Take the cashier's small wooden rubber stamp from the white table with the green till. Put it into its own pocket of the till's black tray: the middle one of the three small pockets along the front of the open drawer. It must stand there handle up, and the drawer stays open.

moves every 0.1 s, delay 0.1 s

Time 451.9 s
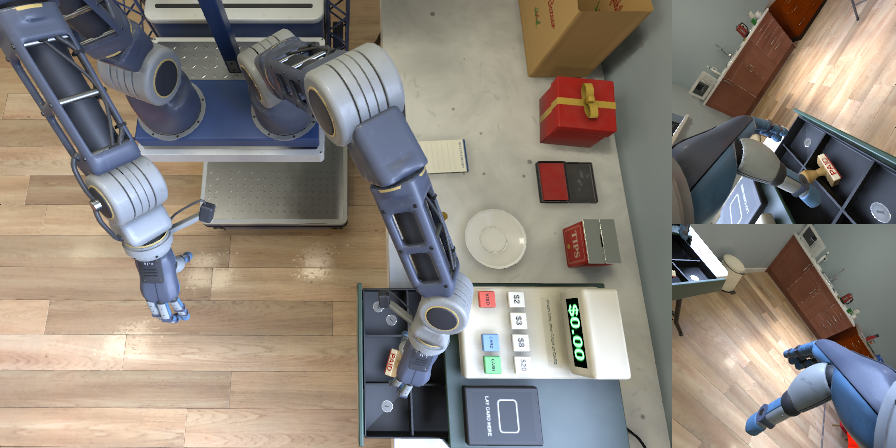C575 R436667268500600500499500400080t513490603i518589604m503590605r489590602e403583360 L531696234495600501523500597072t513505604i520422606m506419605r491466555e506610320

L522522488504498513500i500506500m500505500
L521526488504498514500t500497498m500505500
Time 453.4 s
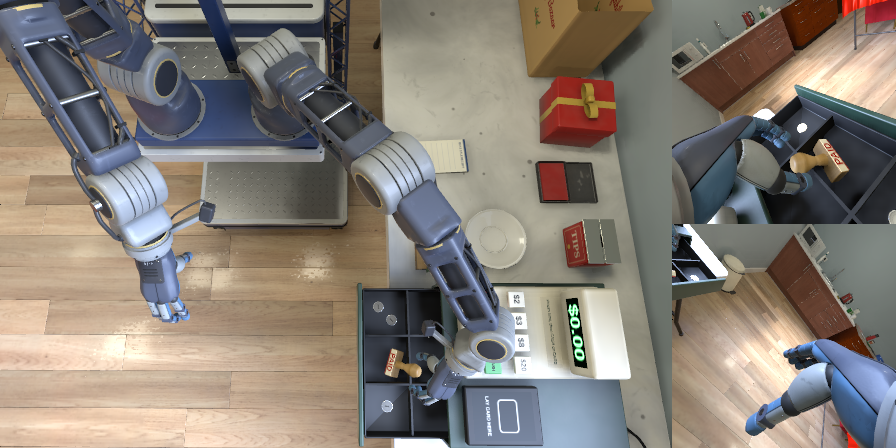C575 R436667268500600500499500400080t513490603i518589604m503590605r489590602e403583360 L542718227467594510519496598050t513491605i520429605m506429605r491466556e522642308

L498511501t500489500i500512500m500512500r500501500
L498508501t499489500i500512500m500512500r500500501
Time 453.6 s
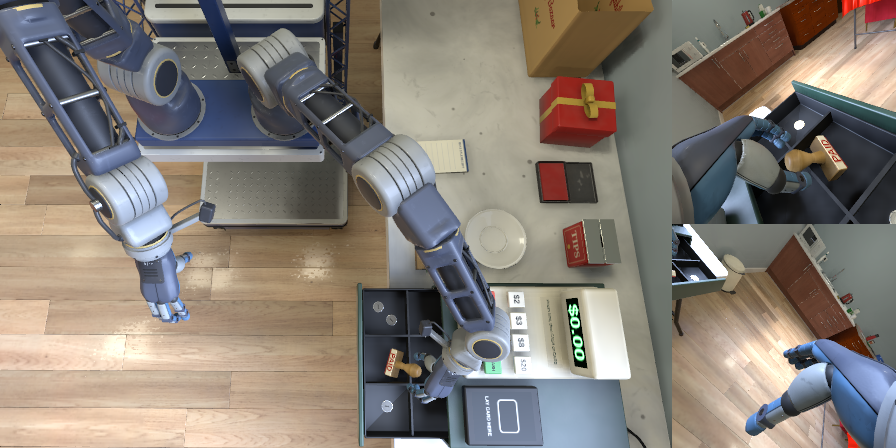C575 R436667268500600500499500400080t513490603i518589604m503590605r489590602e403583360 L541722227467594510519496598044t513488605i520432605m505432605r492466555e522644307

L499505501t499489500i500512500m500512500
Lt500490500i500506500m500505500r500499500
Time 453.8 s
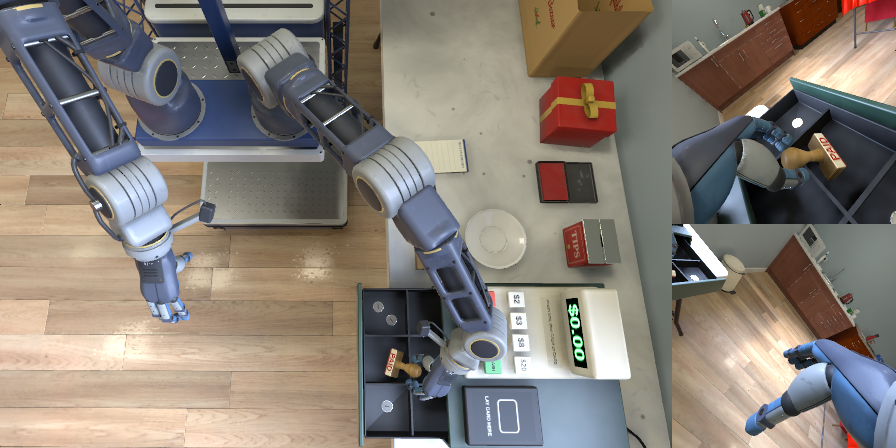C575 R436667268500600500499500400080t513490603i518589604m503590605r489590602e403583360 L541723227467594510519496598031t513483605i520439605m506439605r492467556e522644307

Lt500495500i500506500m500505500
Lt500497499i500501499m500502499
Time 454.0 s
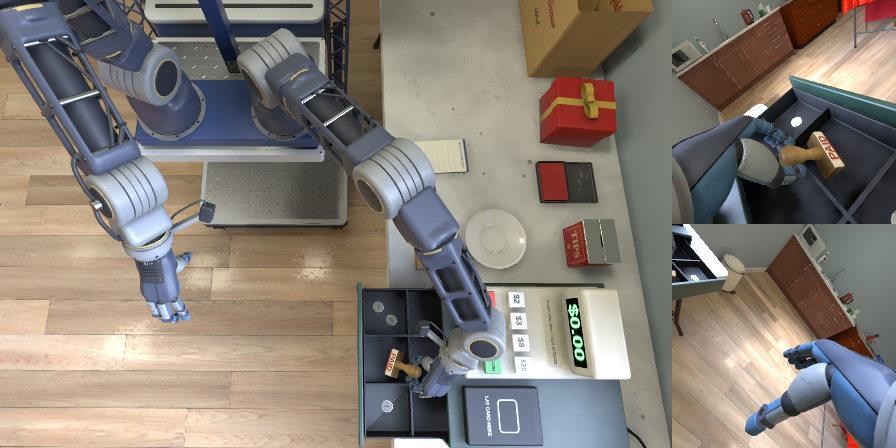C575 R436667268500600500499500400080t513490603i518589604m503590605r489590602e403583360 L541724227467594510519496598023t512479605i520444606m506443606r491466556e522645307

Lt501493497i499504498m500504498r500500498
Lt501488496i499505498m499505497
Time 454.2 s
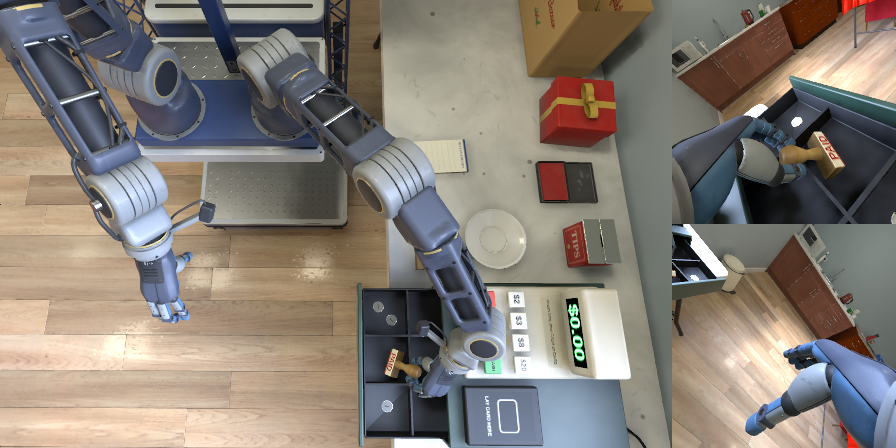C575 R436667268500600500499500400080t513490603i518589604m503590605r489590602e403583360 L541724227467594510519496598022t512479605i520445606m506444606r491466556e522645307

L499498501500500499500r500500497
L497494502499499495500m500505498
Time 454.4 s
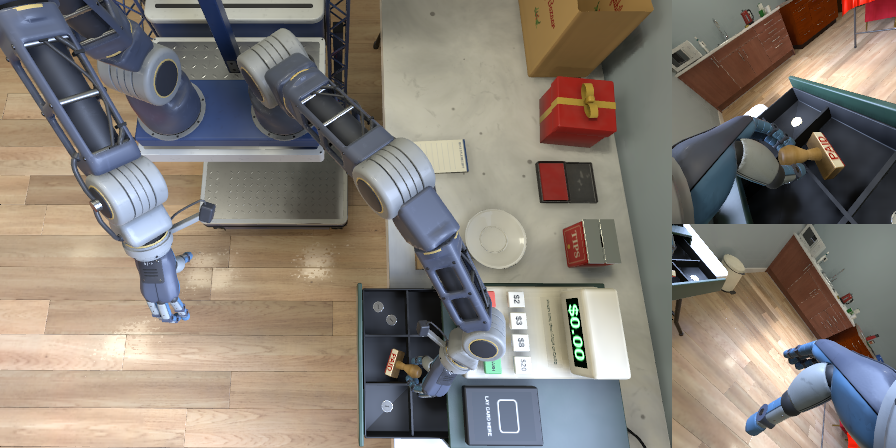C575 R436667268500600500499500400080t513490603i518589604m503590605r489590602e403583360 L541724227467594510519496598021t513478604i520445605m505444605r492466554e522645307

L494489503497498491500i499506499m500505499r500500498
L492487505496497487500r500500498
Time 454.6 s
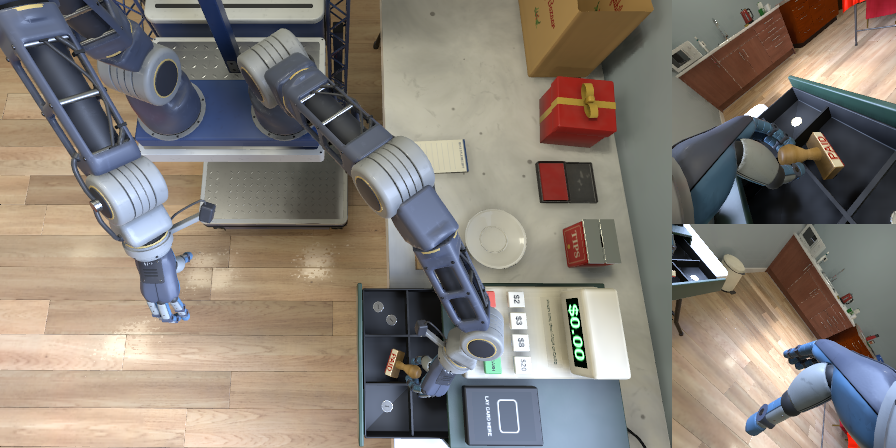C575 R436667268500600500499500400080t513490603i518589604m503590605r489590602e403583360 L541723227470595510518496598020t513477604i520445605m505444604r492466553e521642307

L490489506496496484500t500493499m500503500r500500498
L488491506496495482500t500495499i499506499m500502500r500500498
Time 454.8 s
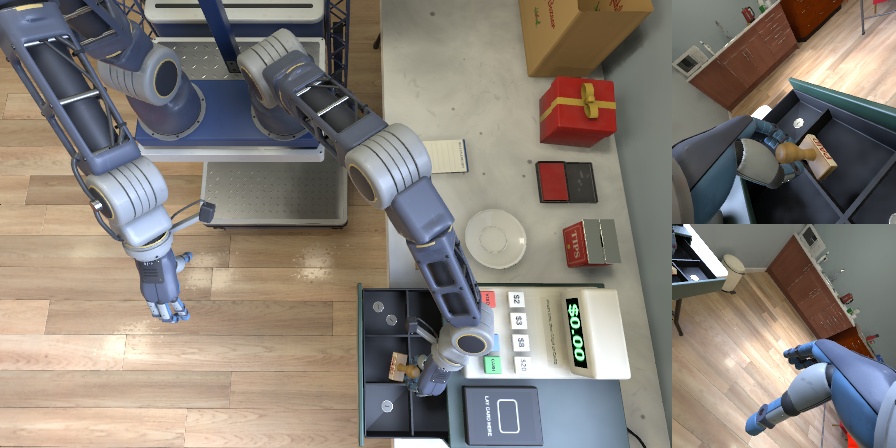C575 R436667268500600500499500400080t513490603i518589604m503590605r489590602e403583360 L539721228479598506515497599014t513473603i520446605m505448604r492466552e518634309

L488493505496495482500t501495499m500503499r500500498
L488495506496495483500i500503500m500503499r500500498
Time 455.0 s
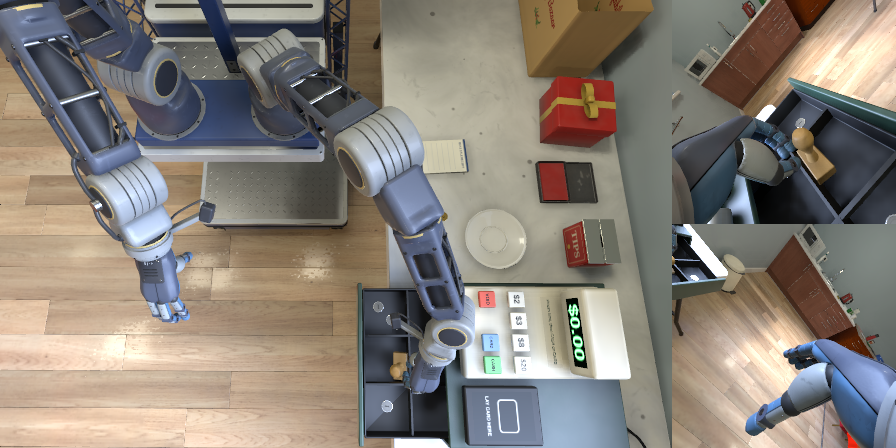C575 R436667268500600500499500400080t513490603i518589604m503590605r489590602e403583360 L537719229492600502511499599007t513469603i519450604m505449604r492466551e514626311

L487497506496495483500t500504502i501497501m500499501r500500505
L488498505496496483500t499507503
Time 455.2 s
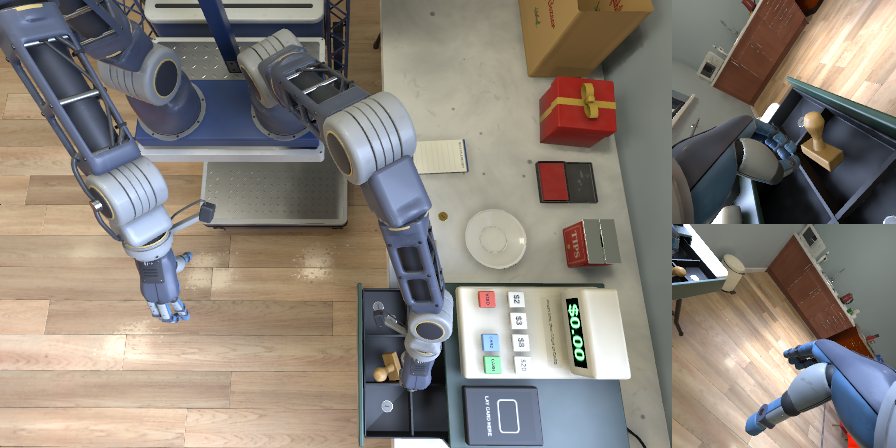C575 R436667268500600500499500400080t513490603i518589604m503590605r489590602e403583360 L535718230506600499507501600003t514466602i519452604m505451603r492466549e511621313

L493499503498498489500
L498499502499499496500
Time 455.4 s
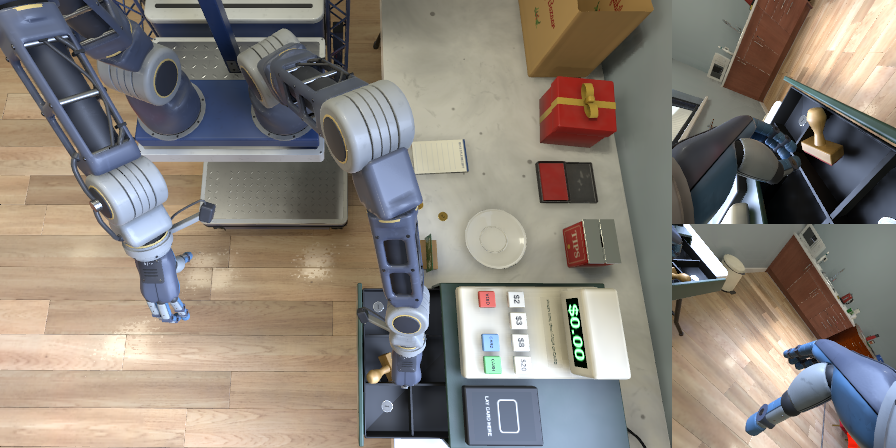C575 R436667268500600500499500400080t513490603i518589604m503590605r489590602e403583360 L533718231519598496505503600008t513470604i520450605m505450604r492466553e510618316

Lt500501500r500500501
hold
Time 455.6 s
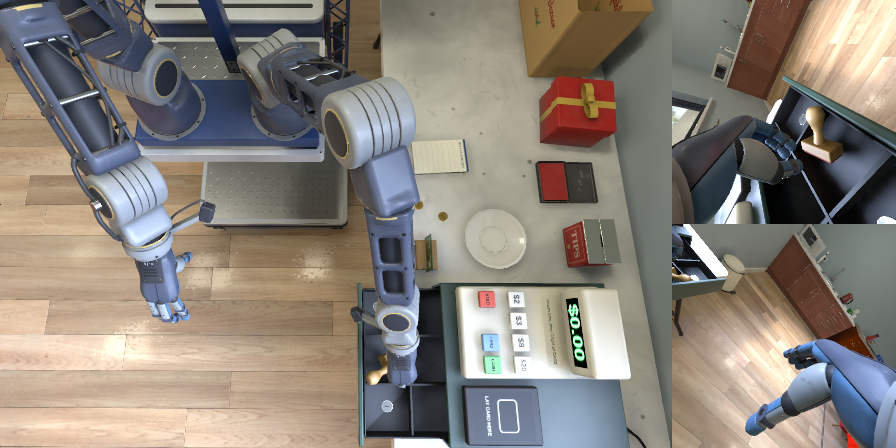C575 R436667268500600500499500400080t513490603i518589604m503590605r489590602e403583360 L532718231522597496504504600012t513473605i520448605m505449605r492466555e511617316

Lt500502499i500498500m500498500
L494497498500498501500t500514500i500486500m500486500
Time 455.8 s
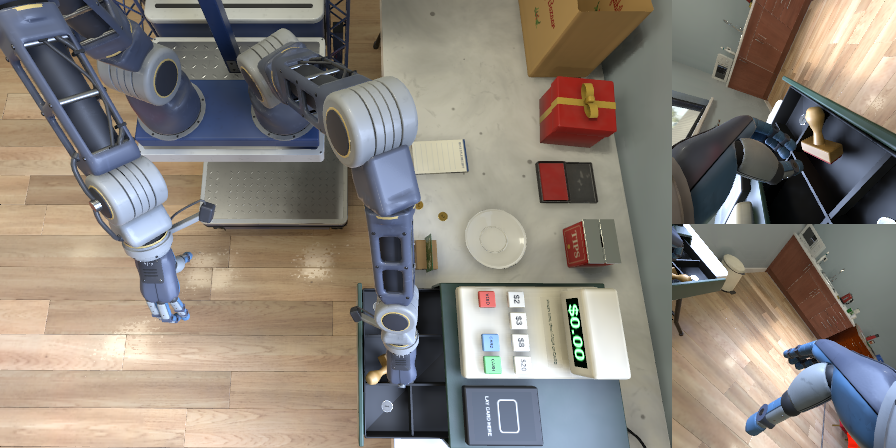C575 R436667268500600500499500400080t513490603i518589604m503590605r489590602e403583360 L532718231522597496504504600012t513473605i520448605m505449605r492466555e511617317

L486495493501495502500t500516500i500484500m500484500
L476496487502493502500i500487500
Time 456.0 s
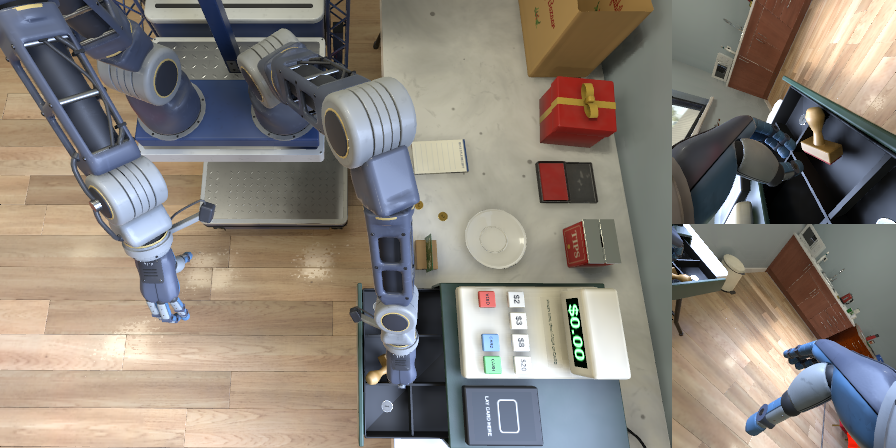C575 R436667268500600500499500400080t513490603i518589604m503590605r489590602e403583360 L531718231522598496503504600018t513476604i520445605m505446605r492466555e509617316

L470499484502493502500
R499499501 L473503487501493502500
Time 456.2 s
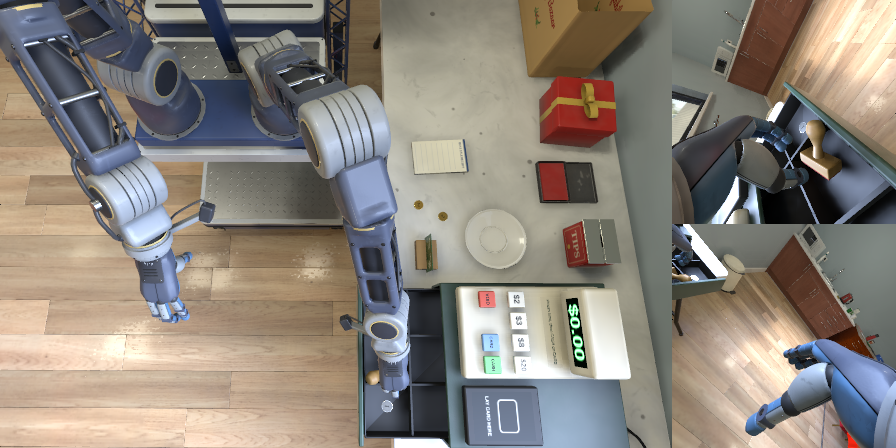C575 R436667268500600500499500400080t513490603i518589604m503590605r489590602e403583360 L524717227520598499496502600042t513488605i520433605m505433605r492466555e493617308

L482506492501494502500
R500499501 L492510496
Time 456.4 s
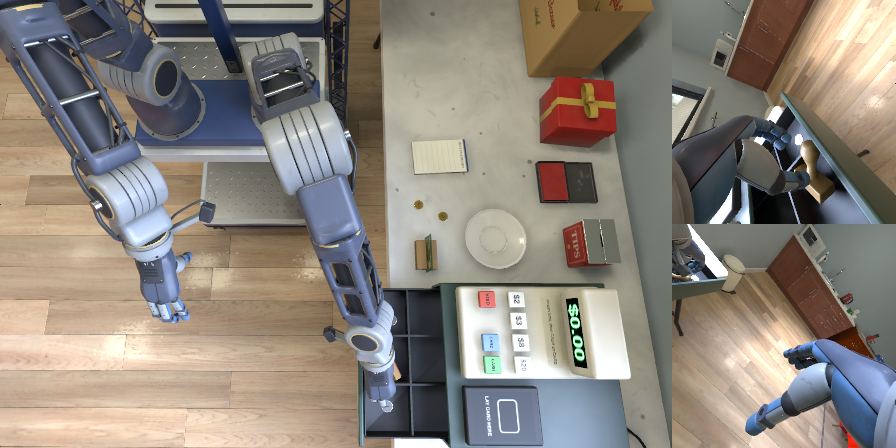C575 R436667268500600500499500400080t513490603i518589604m503590605r489590602e403583360 L520718224518598501492501600044t513489604i520433605m505433605r492466555e489617306

L499513499500499500500
L502512501
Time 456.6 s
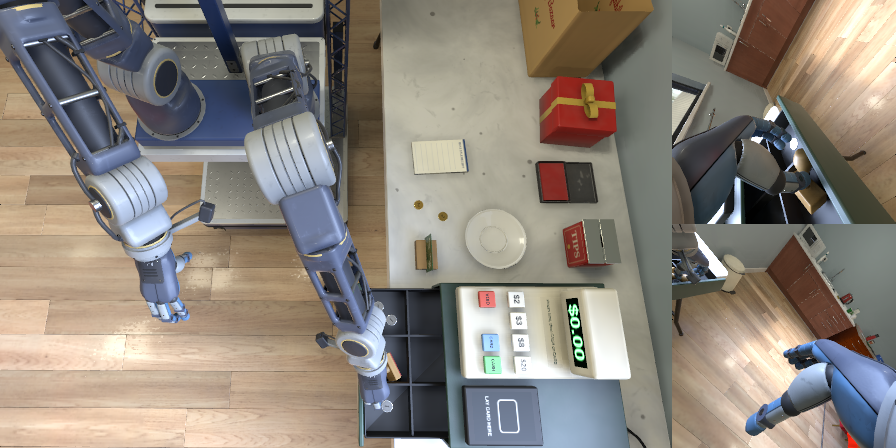C575 R436667268500600500499500400080t513490603i518589604m503590605r489590602e403583360 L518720223517598502489500599044t513489604i520432605m505432605r492466555e486619304

L502508501
L501505501
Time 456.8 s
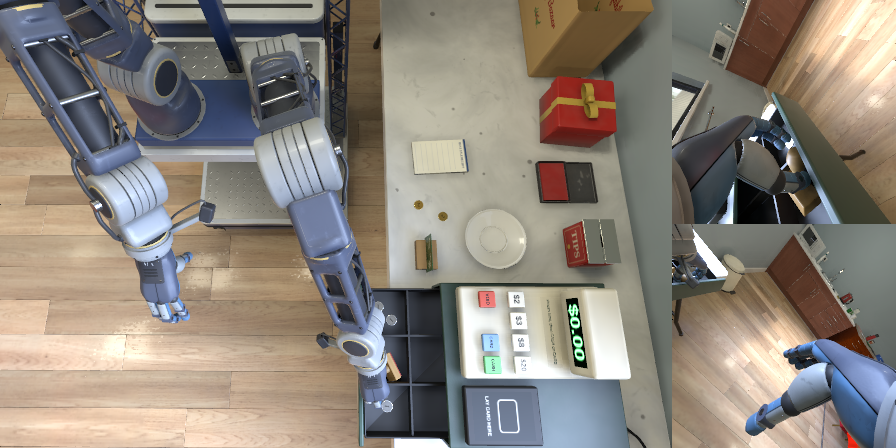C575 R436667268500600500499500400080t513490603i518589604m503590605r489590602e403583360 L518723223517598502489500599044t513489604i520432605m505432605r492466555e489621304

hold
R499499501
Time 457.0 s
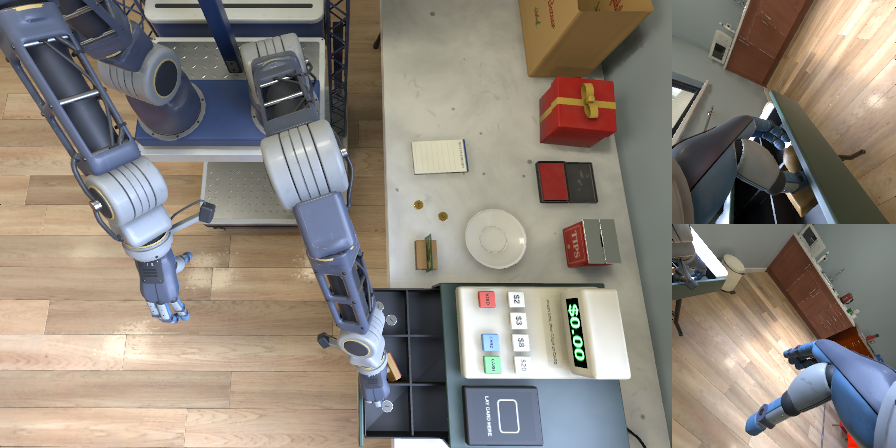C575 R436667268500600500499500400080t513490603i518589604m503590605r489590602e403583360 L519725223517598502489500599044t513489604i520432605m505432605r492466555e490622303

hold
Lt500497500i500502500m500502500
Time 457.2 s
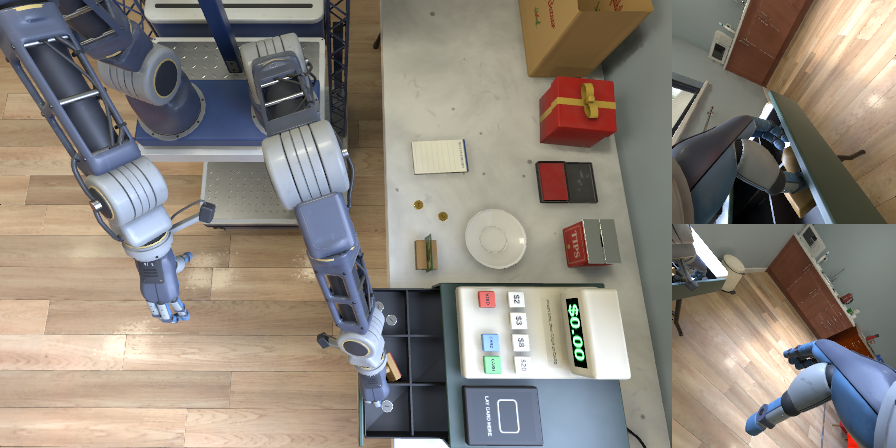C575 R436667268500600500499500400080t513490603i518589604m503590605r489590602e403583360 L519725223517598502489500599044t513489604i520432605m505432605r492466555e490622303

L500499501t500494500i500505500m500504500
L501501501t500492500i500507500m500507500
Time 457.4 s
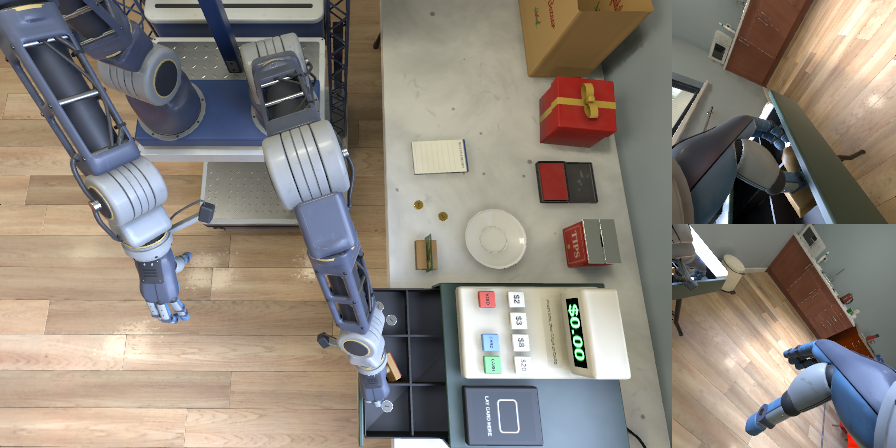C575 R436667268500600500499500400080t513490603i518589604m503590605r489590602e403583360 L519725223517598502489500599043t513488604i520433605m505433605r492466555e490622303

Lt500488500i500512500m500511500
Lt500489500i500512500m500511500
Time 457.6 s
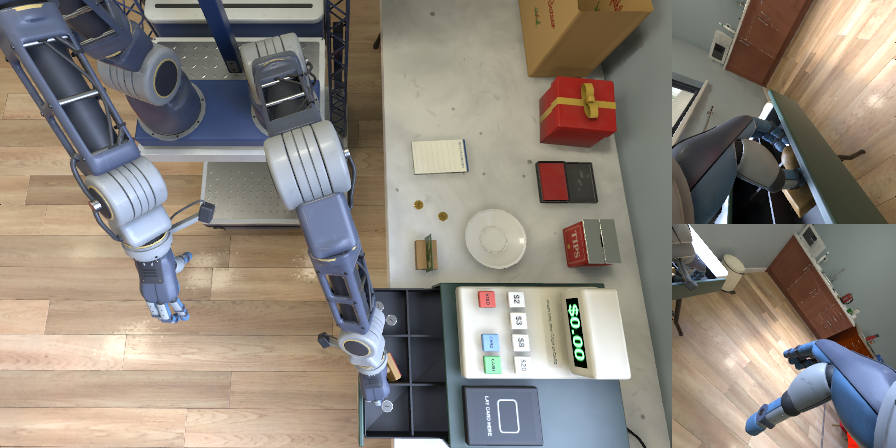C575 R436667268500600500499500400080t513490603i518589604m503590605r489590602e403583360 L519725223517598502489500599033t513483604i520438605m505437605r492466555e491622303

Lt500499500i500501500m500501500
Lt501496498i499501499m500500499r500500498
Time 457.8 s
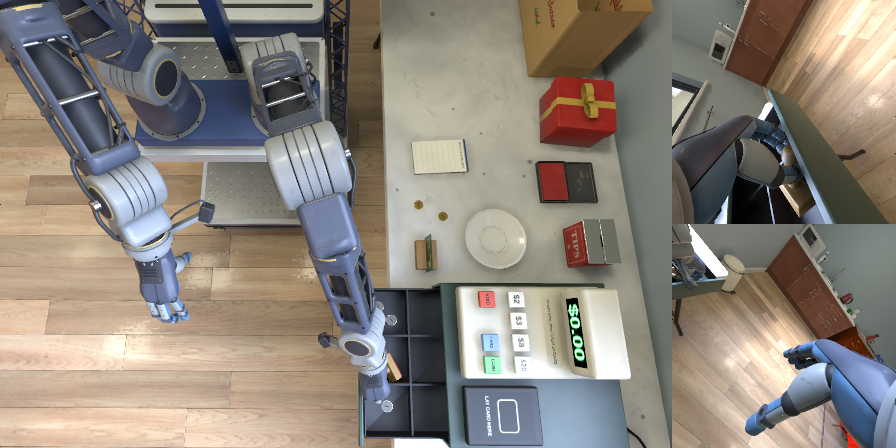C575 R436667268500600500499500400080t513490603i518589604m503590605r489590602e403583360 L519725223517598502489500599023t512479605i520444606m505444605r492466555e491622303

Lt501495498m500499499
Lt501493498i499504499m500503499r500500497
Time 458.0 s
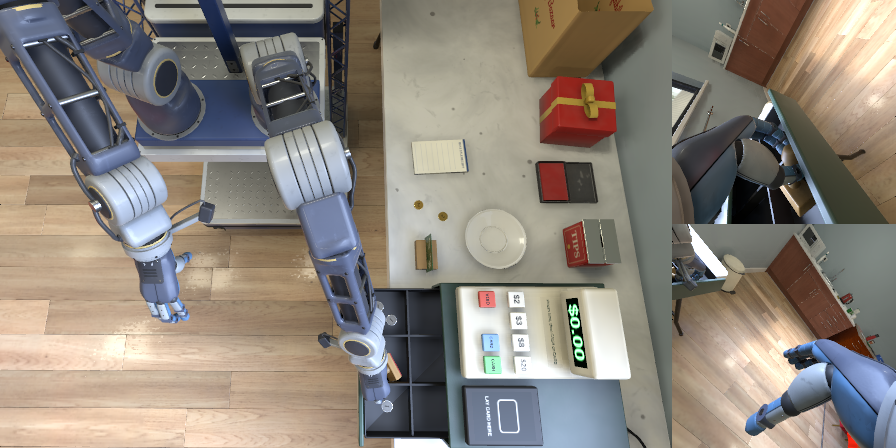C575 R436667268500600500499500400080t513490603i518589604m503590605r489590602e403583360 L519725223517598502489500599024t513479604i520442605m505442605r492466555e491622303

Lt500495500i500505500m500504500
Lr500500498
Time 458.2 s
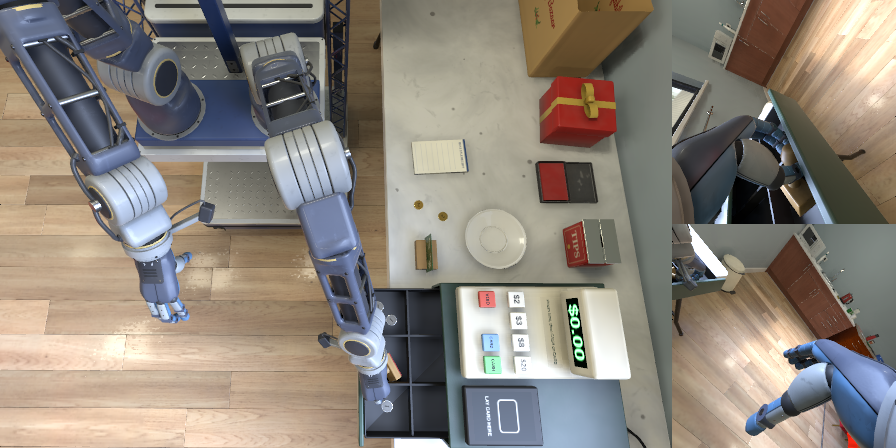C575 R436667268500600500499500400080t513490603i518589604m503590605r489590602e403583360 L519725223517598502489500599023t513478604i520442605m505443604r492466553e491622303

Lm500503500r500500498
L501498502498499504500t500494499r500500498
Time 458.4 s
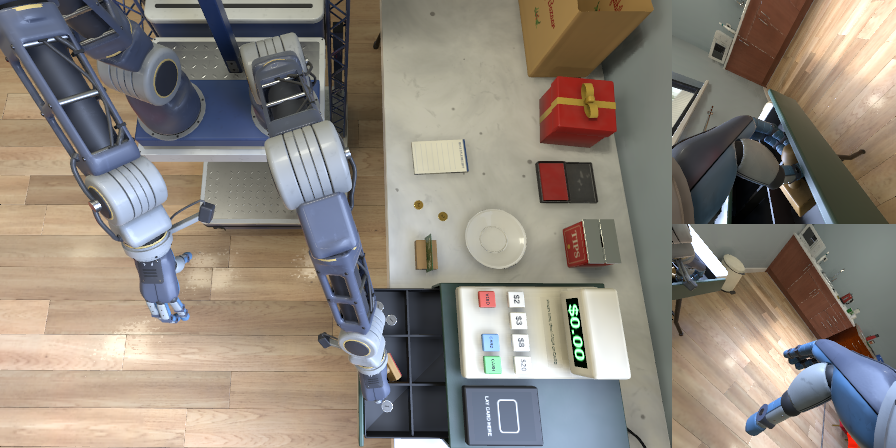C575 R436667268500600500499500400080t513490603i518589604m503590605r489590602e403583360 L519725223517598502489500599022t513478605i520444606m505444605r492466552e491622303

L503496504494497509500
L505493505491496512500
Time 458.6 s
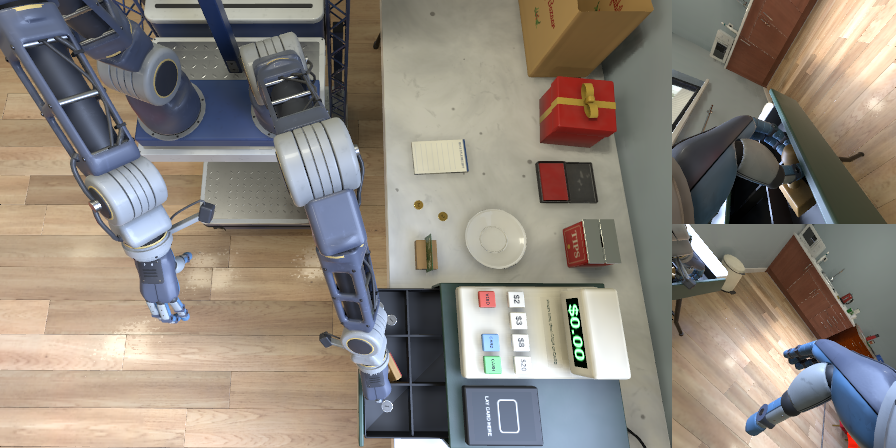C575 R436667267500600500499500400080t513490603i518589604m503590605r489590602e403583360 L519725224513599500488502599022t512478605i520444606m505444605r492466551e494622304

R500499502 L506491505489496514500r500499499
L506492505489495515500
